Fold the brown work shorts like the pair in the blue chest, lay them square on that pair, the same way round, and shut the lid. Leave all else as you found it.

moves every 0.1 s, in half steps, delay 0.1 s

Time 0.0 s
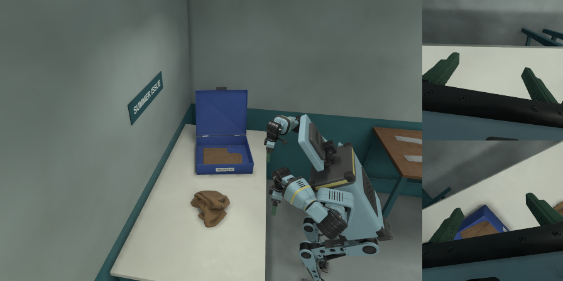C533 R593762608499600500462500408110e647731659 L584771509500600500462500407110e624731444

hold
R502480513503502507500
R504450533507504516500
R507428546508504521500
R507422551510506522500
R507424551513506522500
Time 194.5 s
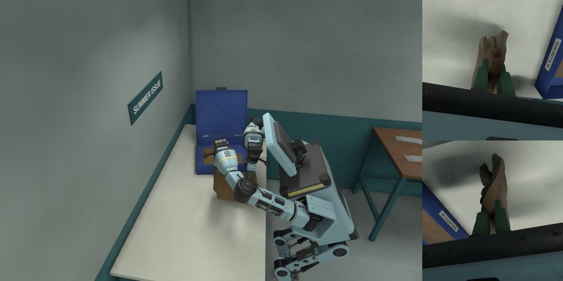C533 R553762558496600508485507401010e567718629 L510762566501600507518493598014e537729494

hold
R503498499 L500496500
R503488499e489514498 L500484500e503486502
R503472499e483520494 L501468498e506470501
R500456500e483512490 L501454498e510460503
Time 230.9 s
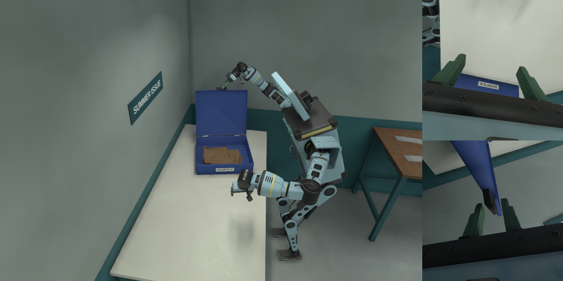C533 R519702751430568479504474403031e616715766 L540774535499591542400502493090e614727490

hold
hold
hold
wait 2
R500500493502500501500
R500498484504500500500
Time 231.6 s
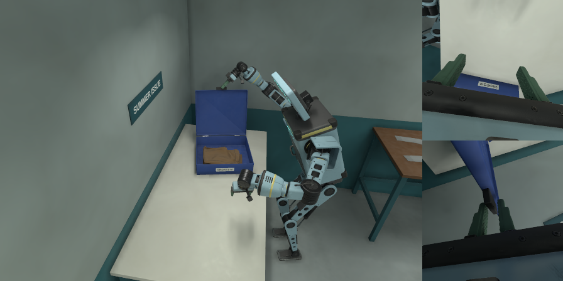C533 R519702751430568479504474403019e616715766 L540774535499591542400502493090e614727490

R501496479506500501500
R499494474506500501500
R501492468509500501500
R501492461512500500500
R501492456512500500500
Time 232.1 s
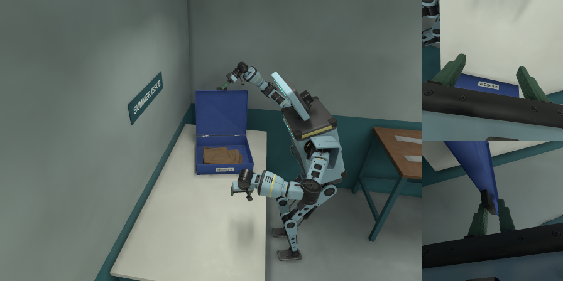C533 R519701745429569484503481402019e615714765 L540774535499591542400502493090e614727490

R501492452513500501500
R500494451513500501500
R500494451513500501500
R501496452513498501500
R501496452515498502500e487488490
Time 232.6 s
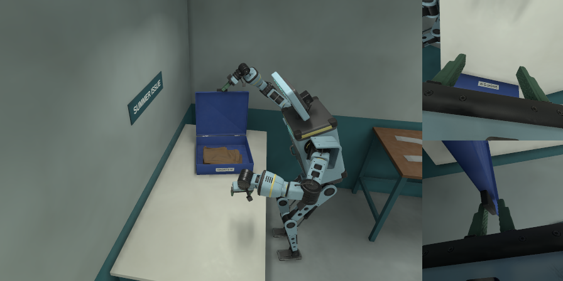C533 R519699732429570493503493400019e611712763 L540774535499591542400502493090e614727490

R501498452515500502500e484486488
R501498452513500501500e481488486
R501500452513500501500e481490486
R501502452513500501500e483486485
R500504453513500501500e480488483
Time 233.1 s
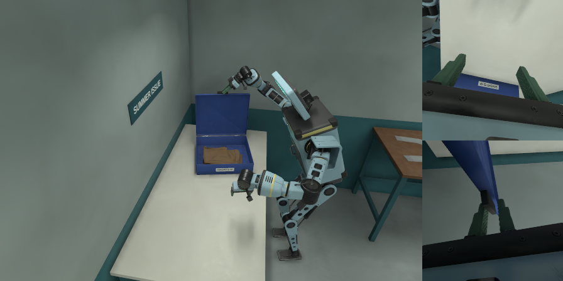C533 R520699720427569502503506400019e606709759 L540774535499591542400502493090e614727490

R502506454513500501500
R502504454513498501500
R501506456513498501503
R501508456513498501500
R501508456513498501500
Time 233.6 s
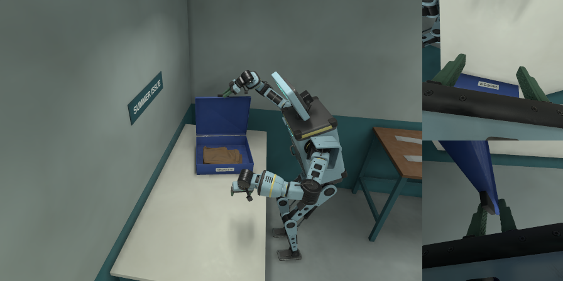C533 R520700708426567510504519402022e600706754 L540774535499591542400502493090e614727490

R501510456511498502500
R501510456509496501500
R501512456510496499500
R500514458512496500503
R501514456512496500500
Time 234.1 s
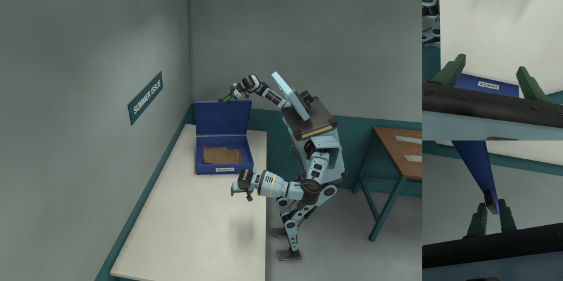C533 R521703696426565515506529405022e594704748 L540774535499591542400502493090e614727490

R502516459510496499500
R502518459510496499500
R502518459510496499500
R502518459512496500500
R501520461512496500503
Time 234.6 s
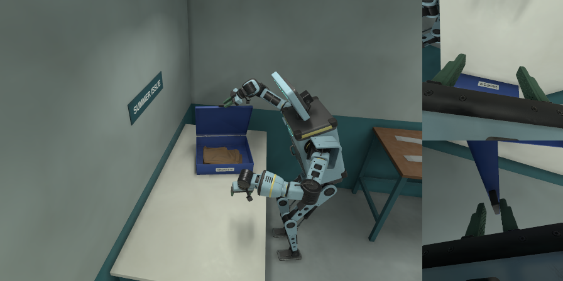C533 R521707684425564519510538408025e589702741 L540774535499591542400502493090e614727490

R501522461510496499500
R501522461510496499500
R501522461510496499500e485492475
R500524462510496499500e487486471
R501524463510496499500e487488471
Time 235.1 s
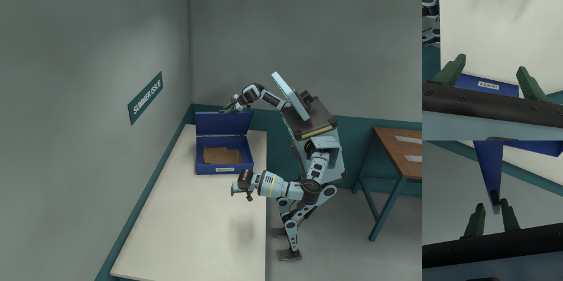C533 R521713673425562522513547413028e583701734 L540774535499591542400502493090e614727490

R501526463512496500503e485492467
R501526463512496500500e488486467
R501528463510496499500e491482469
R502528466510496499500e489488468
R500528469511496497500e488494467
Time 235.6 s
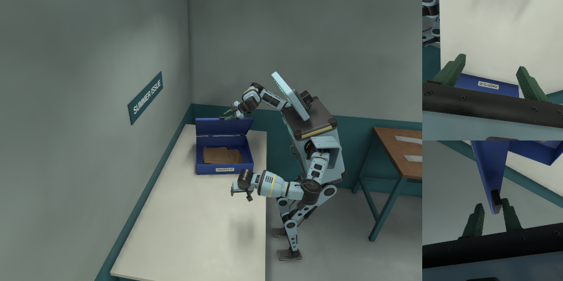C533 R521720663424560526516556419032e580697725 L540774535499591542400502493090e614727490

R500518481e493498481
Re495504492
hold
hold
R501512491504500500503
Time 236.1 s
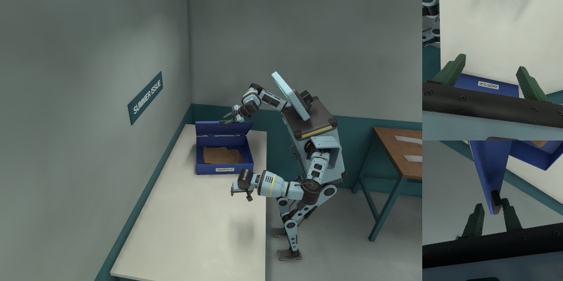C533 R521724659424559527518559421032e578697720 L540774535499591542400502493090e614727490

R503524480508498498500e494492475
R501532472511496497500e492494471
R501532472511496497500e489500468
R501534472511496497500e488502462
R499536474511498497500e490500463
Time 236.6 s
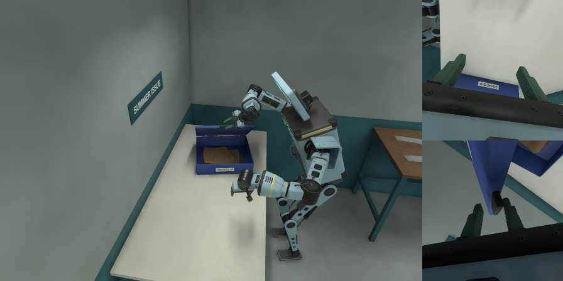C533 R522731653424558530521565427035e576697714 L540774535499591542400502493090e614727490

R499536474511498497503e491498464
R499536474511496497500e490506463
R500536477511496497500
R500538477511496497500
R499540478511498497500
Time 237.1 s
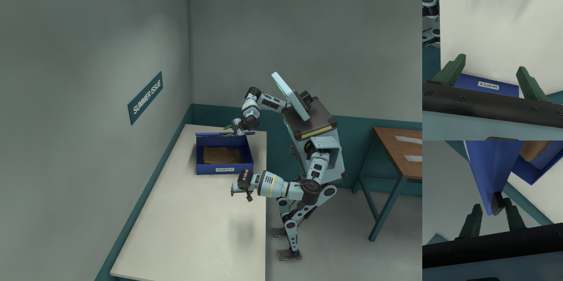C533 R521741645425556534524571434039e573698704 L540774535499591542400502493090e614728490

R499540478511498497500
R500540481511498497503
R499540483511496497500e495508466
R500540484511496497500e496508467
R499540486511498497500
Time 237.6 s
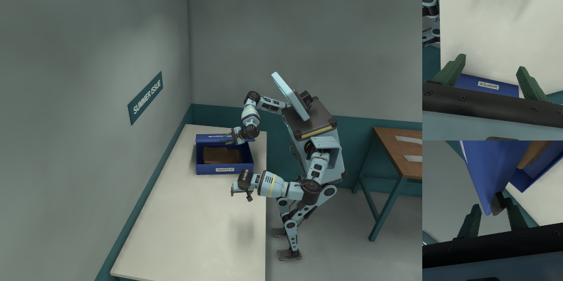C533 R521751639425554537527577443043e571702694 L540774535499591542400502493090e614727490

R499544486512498496500
R498542487512498496500
R498542487511498497503
R497544489511498497500
R499544490512498496500
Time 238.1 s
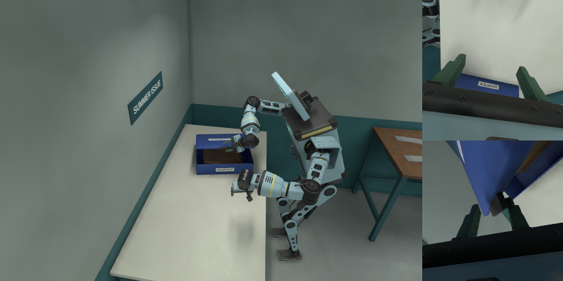C533 R521763634425552542530582451047e569707685 L540774535499591542400502493090e614727490

R498542492512498496500
R499542495509498496500
R499538495509498496500
R499534497509498496500
R498530499509498496500
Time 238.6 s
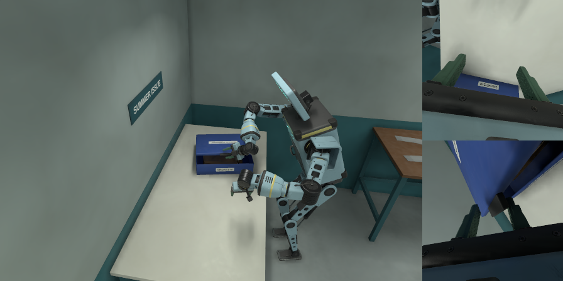C533 R521774631426550545533585459047e569714677 L540774535499591542400502493090e614727490

R499526502
R499524502505500499500
R499524502507500497500
R498522503507500497500
R498518503505498499500
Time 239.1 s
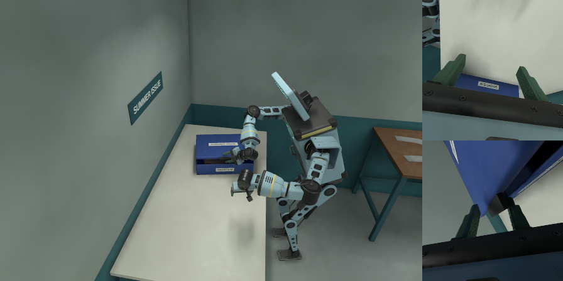C533 R521781630427549547535586464047e569718672 L540774535499591542400502493090e614727490

R500516504505498499500
R499514506505500499500
R499514506504500498500
R499512506504500498500
R499510506504500498500
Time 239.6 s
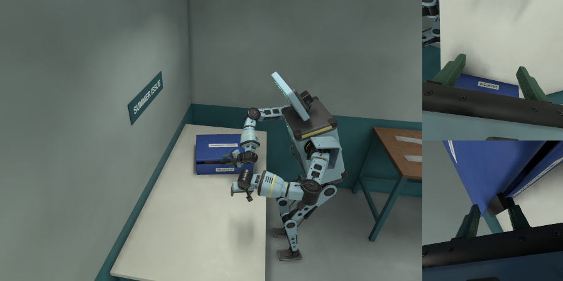C533 R521786629427548548537587468047e569722670 L540774535499591542400502493090e614727490

R499510506505500499500
R499510506
R499508506503500499500
R499506506503500499500
R498506508504500498500
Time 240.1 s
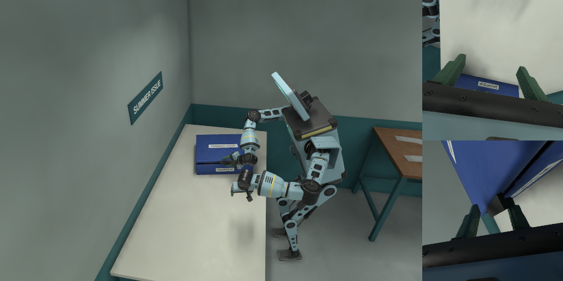C533 R521789629427548549537588470047e570724668 L540774535499591542400502493090e614727490

R498506508
R498504508503500499500
R499506506503500499500
R498506508
R498506508503500499500
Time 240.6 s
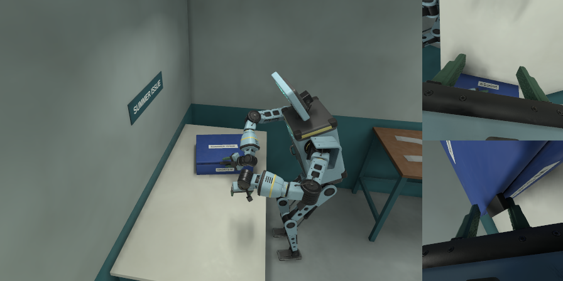C533 R521791629428547550538588471047e570725667 L540774535499591542400502493090e614727490

R498504508
R498504508503500499500
R498502508
R498502508
R498504508
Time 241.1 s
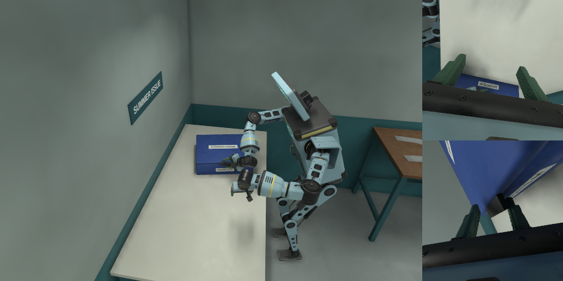C533 R521793629428547550538588472046e570727666 L540774535499591542400502493090e614727490

R499506506
R500506504
R499506502
hold
hold
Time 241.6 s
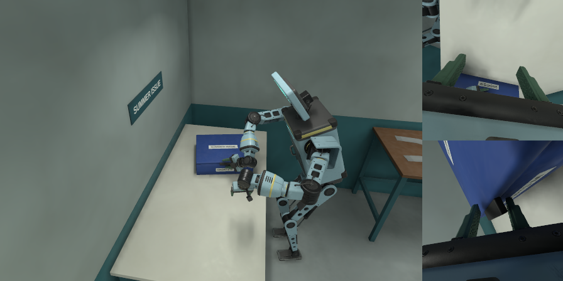C533 R521794630428547551538588473046e570727667 L540774535499591542400502493090e614727490

hold
R511494493
R524486484500500500503
R530480478
R528480477
R530482478
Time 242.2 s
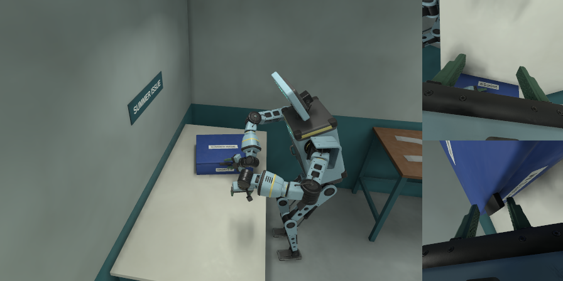C533 R525792627428547551538588473049e571726665 L540774535499591542400502493090e614727490

R526486481501500498500e503498490
R516490489
hold
hold
hold
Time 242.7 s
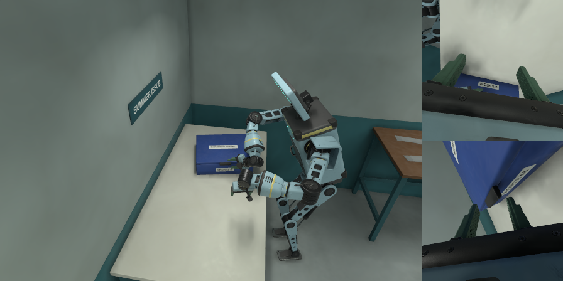C533 R530789623428547551539588473049e571725663 L540774535499591542400502493090e614728490

R513478498500500500511
R525454497500500500521
R533444496
R532446498499500502518e503456502
R529444499e508444498
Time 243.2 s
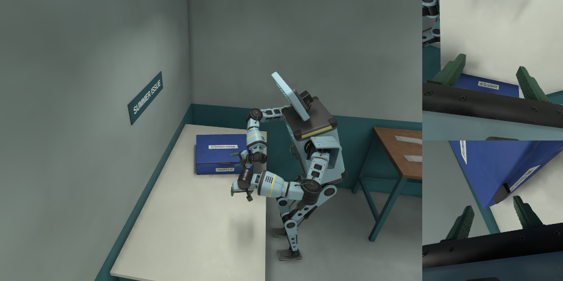C533 R536780622428547550539588473076e571720663 L540774535499591542400502493090e614728490

R529448499e509450496
R528466501489510498500e506466501
R524484507479520496505e504472505
R520492510474526496500e504472509
R521496508474526496500e505472508
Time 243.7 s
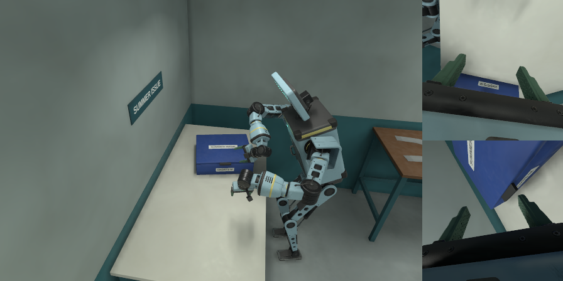C533 R543770623433553551537584461086e573708664 L540774535499591542400502493090e614728490

R522494506473524498500e505468510
R524496507474524496505e503472514
R522494506474524496500e505468515 Le500500500
R522494506473524498500e505470519
R523496505474524496500e500482523
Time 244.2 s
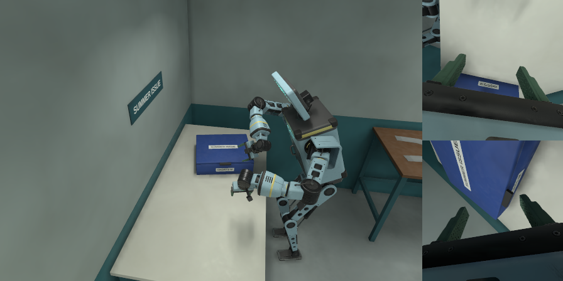C533 R548769625446568550527570434091e574700667 L540774535499591542400502493090e614727490

R521492504473526495505e497488528
R520492505474526496500e495494532
R522494506473524498500
R521494504473524498500
R521492504474524496505
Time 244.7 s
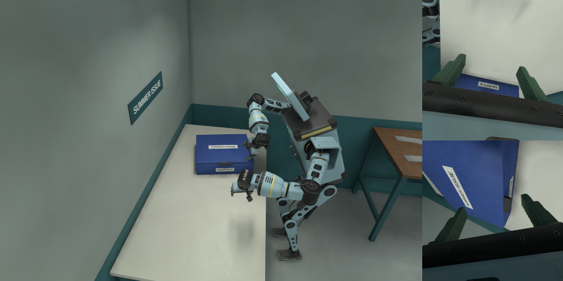C533 R554767626459581542511550414096e574697675 L540774535499591542400502493090e614728490

R521494504474524496500
R520494505474524496500
R521492504474524496500
R521492504473524495505
R520492503473524498500
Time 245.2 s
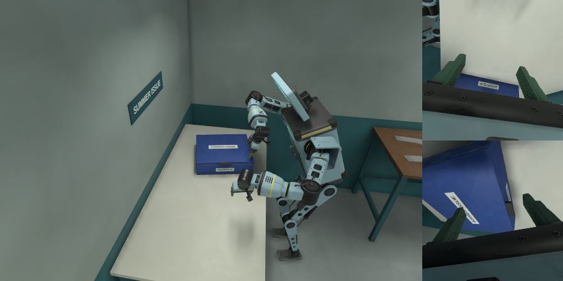C533 R560765627470591529492528404106e572697685 L540774535499591542400502493090e614728490

R520494503473524498500
R521492501474524496500
R520492503473524495505
R520492503474524496500
R520492503476522497500
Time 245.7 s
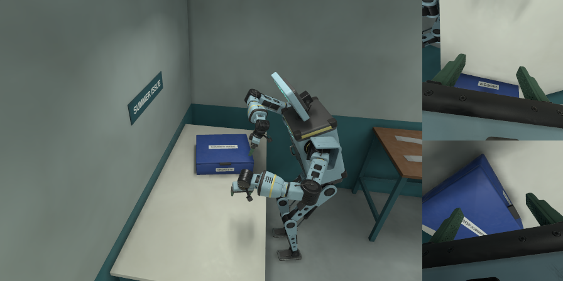C533 R565763628477597511471504404110e572698697 L540774535499591542400502493090e614728490

R512494500485514498500
R503498499494506499500
hold
hold
hold
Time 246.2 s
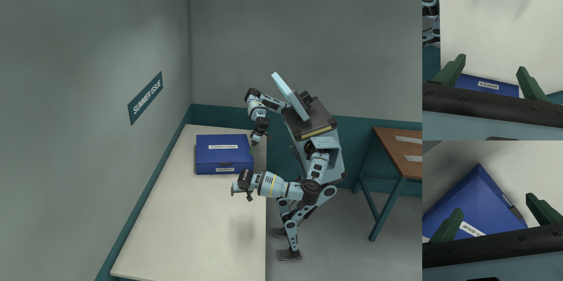C533 R567762628479598503463495407110e572699703 L540774535499591542400502493090e614728490

hold
hold
hold
hold
hold
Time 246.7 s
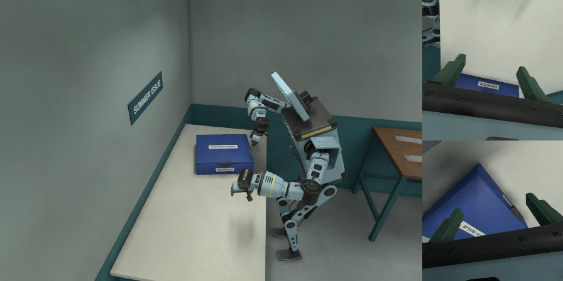C533 R567762628479598504463496407110e572699703 L540774535499591542400502493090e614728490

hold
hold
hold
hold
hold
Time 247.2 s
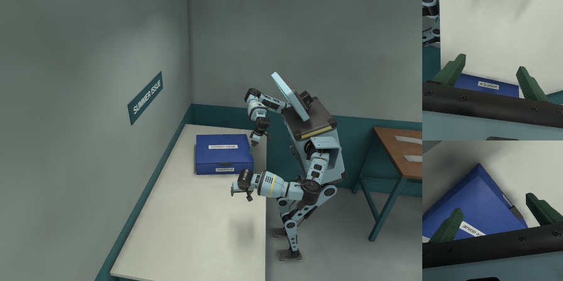C533 R567762628479598504463496407110e572699703 L540774535499591542400502493090e614728490

done
